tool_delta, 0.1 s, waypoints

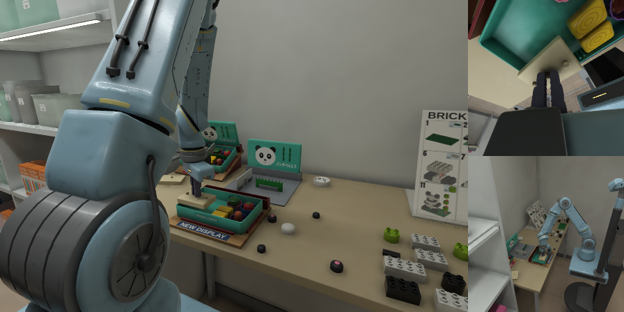R -109 285 613, 0 100 0, 53 0 -85, 6. Base. Camera 367, -1 30 95, 100 3 0

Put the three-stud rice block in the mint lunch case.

R500499506500500499494 B500500500
